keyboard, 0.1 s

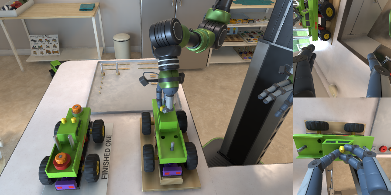R 57 454 514, -5 100 8, -19 -8 98, 0, tips 0 -11 144, 12 12 146, -12 -2 142. L 427 467 533, -66 72 -23, 68 69 23, 126, tips 0 75 145, 12 -74 147, -12 -74 147. Base. Camera 1567, 0 63 78, 100 0 0

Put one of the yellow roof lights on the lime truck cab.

-
